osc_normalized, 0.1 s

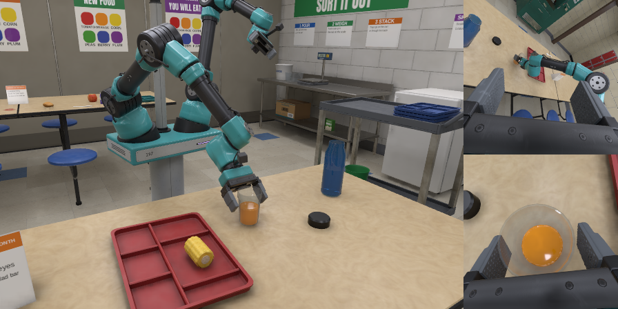R 772 -163 66, 77 -9 -64, -11 -99 0, 94. L 399 251 489, 79 -58 -22, -33 -69 64, 94. Camera 1398 -766 500, -72 62 -32, 65 76 2

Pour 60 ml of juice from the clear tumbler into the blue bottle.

[0.000, 0.000, -0.005, 0.000, 0.000, 0.000, -0.15, 0.000, 0.000, 0.000, 0.000, 0.000, 0.000, -1.00]
